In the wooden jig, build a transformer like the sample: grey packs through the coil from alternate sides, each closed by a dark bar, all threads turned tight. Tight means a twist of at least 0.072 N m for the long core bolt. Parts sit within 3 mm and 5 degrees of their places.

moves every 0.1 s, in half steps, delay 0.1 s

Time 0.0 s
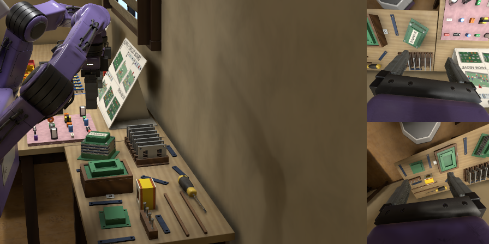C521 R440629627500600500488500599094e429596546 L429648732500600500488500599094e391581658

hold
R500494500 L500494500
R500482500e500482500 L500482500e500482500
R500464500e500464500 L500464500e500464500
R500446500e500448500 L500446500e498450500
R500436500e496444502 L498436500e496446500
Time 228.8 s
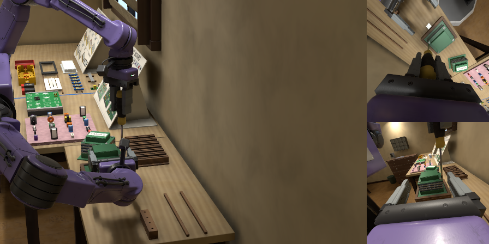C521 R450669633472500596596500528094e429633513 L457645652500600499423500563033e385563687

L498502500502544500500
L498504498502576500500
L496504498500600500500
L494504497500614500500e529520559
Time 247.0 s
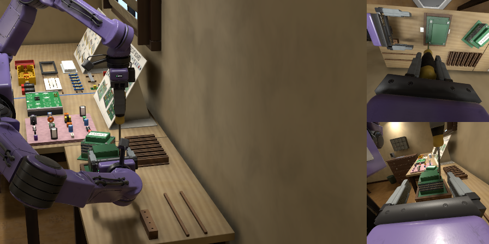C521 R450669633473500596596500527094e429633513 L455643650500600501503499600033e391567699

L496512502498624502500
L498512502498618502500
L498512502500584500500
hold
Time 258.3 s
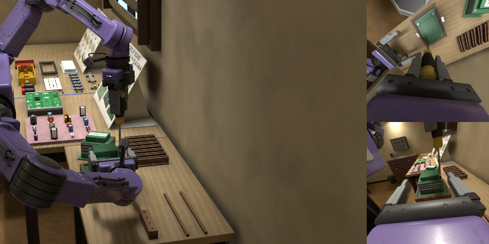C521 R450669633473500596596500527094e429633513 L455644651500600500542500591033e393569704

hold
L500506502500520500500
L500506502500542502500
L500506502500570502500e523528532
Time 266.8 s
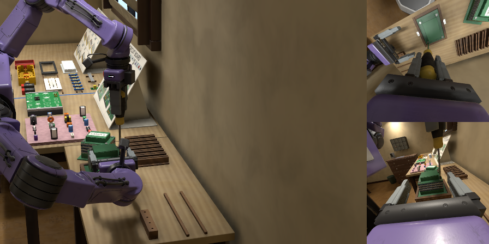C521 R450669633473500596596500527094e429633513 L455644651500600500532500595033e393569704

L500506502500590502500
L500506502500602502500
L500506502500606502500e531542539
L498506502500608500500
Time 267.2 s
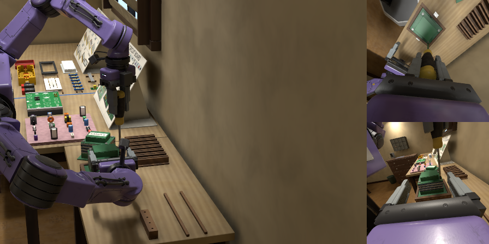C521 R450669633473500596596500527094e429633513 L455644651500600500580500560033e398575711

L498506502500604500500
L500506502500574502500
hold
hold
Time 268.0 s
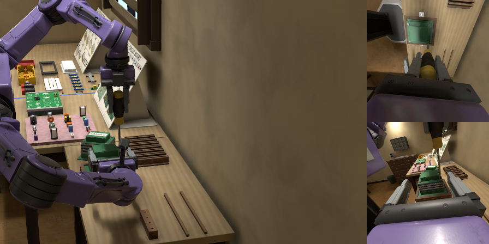C521 R450669633473500596596500527094e429633513 L455644651500600500599500516033e401580715

L500506502500540500500e515522513
L500506502500568500500
L500506502500590502500
L502506502500604502500e526550522
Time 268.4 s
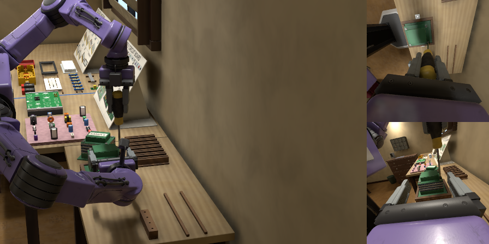C521 R450669633473500596596500527094e429633513 L454644651500600500598500483033e403584718

L500506502500608500500
L500506504500608500500
L502506504500602500500e523550518
L502506504500572502500
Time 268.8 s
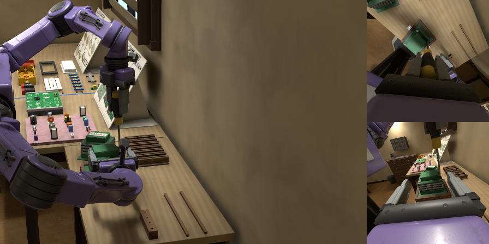C521 R450669633473500596596500527094e429633513 L454645651500600500569500428033e407592721

L502506502500538502500
hold
hold
hold
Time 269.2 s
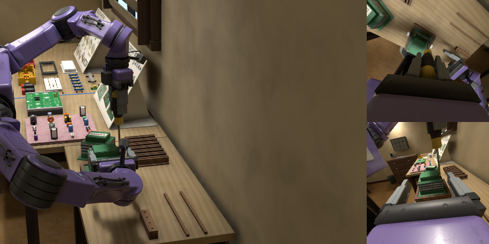C521 R450669633473500596596500527094e429633513 L454645652500600500557500418033e408594721

L502506502500520500500
L502506502500542500500
L502506502500570500500
L502506504500588500500e517544510
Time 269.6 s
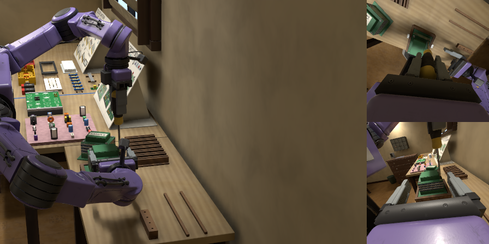C521 R450669633473500596596500527094e429633513 L454645652500600500539500408033e409596722

L502506504500602500500
L502506504500606500500
L502506502500608500500e518554504
L502506502500602500500
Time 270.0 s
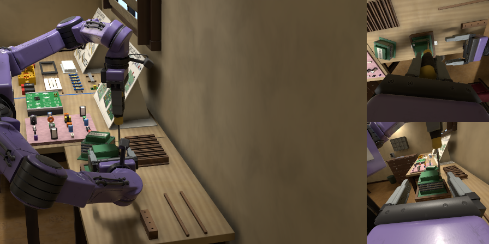C521 R450669633473500596596500527094e429633513 L455645652500600500478500402033e412604723

L502506502500574500500
hold
L502506502
hold
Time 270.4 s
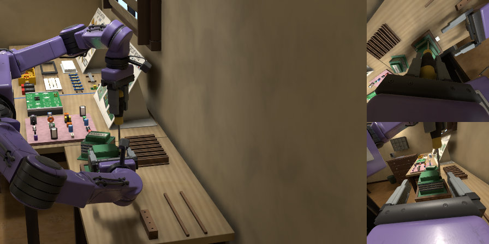C521 R450669633473500596596500527094e429633513 L455645652500600500449500414033e413608723

hold
L502506502500514502500
L502506502500530500500
L502506502500550500500
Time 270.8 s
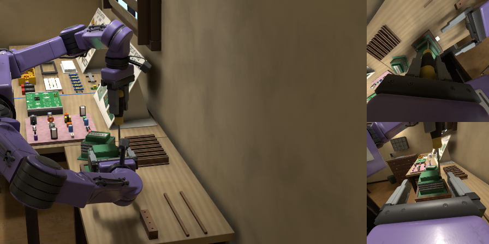C521 R450669633473500596596500527094e429633513 L455645652500600500443500418033e414609723

L502506502500560500500e510536499
L502506502500548500500
hold
hold
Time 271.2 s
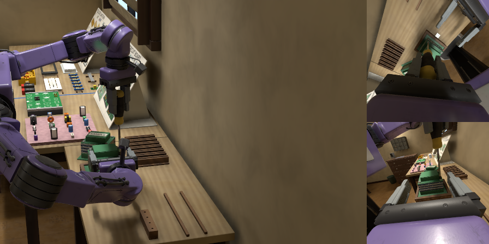C521 R450669633473500596596500527094e429633513 L455645652500600500423500436033e415613722

hold
hold
L502498500500502502500
L502492500500494502500
L500490500500454500500
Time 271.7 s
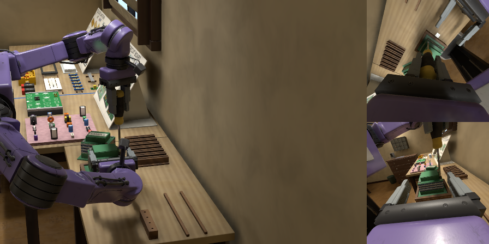C521 R450669633472500596596500528094e429633513 L455645652500600500423500437033e415613722

L498490502500408500500e483452507
L498494502500374500500e480442504
L498498500500362500500
L500498500500358500500e476438498
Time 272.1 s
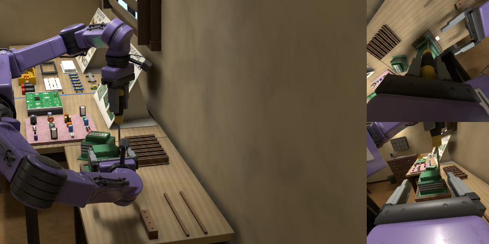C521 R450669633472500596596500528094e429633513 L455643652500600500467500406033e412603722

L500498500500358500500
L498498500500358500500
L498498498500358500500e471438485
L498498498500360500500
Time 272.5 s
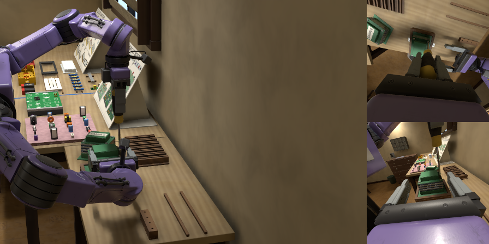C521 R450669633472500596596500528094e429633513 L454643652500600500551500414033e407592721

L500500498500360500500e472444478
L502498498502358500500
L502498498502358500500e469444467
L502498500500358500500
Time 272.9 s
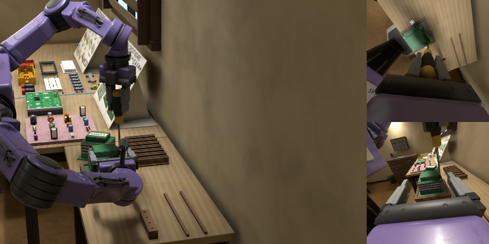C521 R450669633472500596596500528094e429633513 L455643651500600500599500483033e402581716

L500498500500358500500
L500498500500358500500e466450457
L502498500500358500500
L502500500500360500500
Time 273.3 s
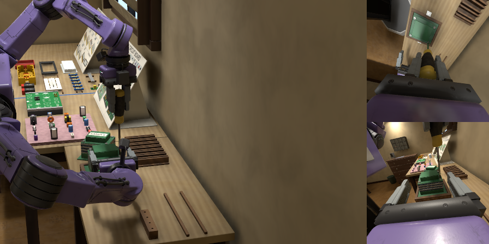C521 R450669633472500596596500528094e429633513 L455643651500600500577500564033e396572709

L502500500500360500500e465458445
L502498500500360500500
L500498502500358500500
L500500502500358500500e465472435
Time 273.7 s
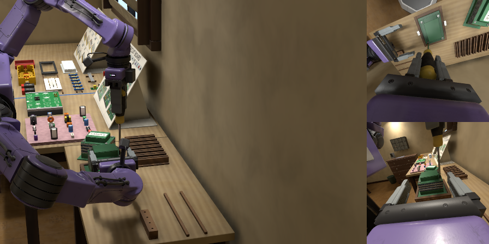C521 R450669633472500596596500528094e430633513 L455643651500600500501500600033e389565698

L500504502500366500500
L502510502500406500500
L502512502
L500510502
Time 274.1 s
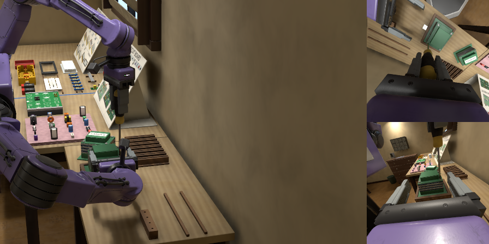C521 R450669633472500596596500528094e430633513 L455644652500600500435500576033e385563689

L500506500500502500500
L500508500500518500500
L500508500500540500500
L500508500500570500500
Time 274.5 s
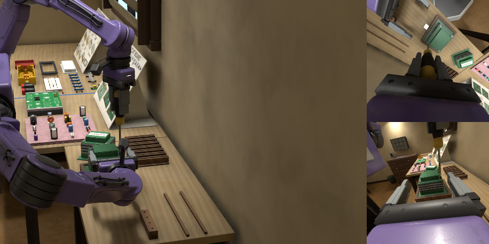C521 R450669633473500596596500527094e429633513 L455645652500600500437500578033e386563690

L500508500500594500500e526518550
L500508500500608500500e531524557
L500506500500614502500e533528559
L500506500500614502500
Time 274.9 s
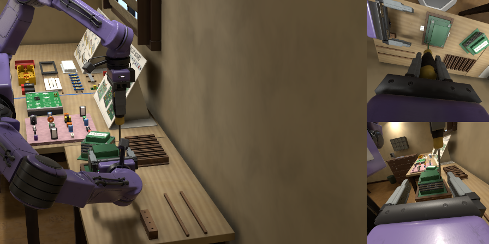C521 R450669633473500596596500527094e429633513 L455645651501600500486500599033e390566699

L500506500500608502500
L500506502500576502500
L500506502500542500500
hold
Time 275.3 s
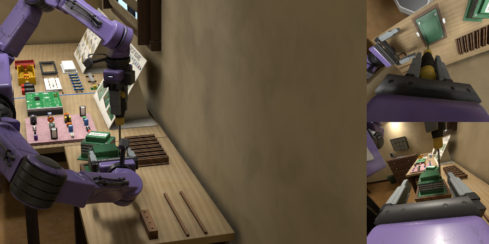C521 R450669633473500596596500527094e429633513 L455645651500600500540500591033e393569704

L500506502500506500500
hold
L500506502500504502500
L500506502500520502500
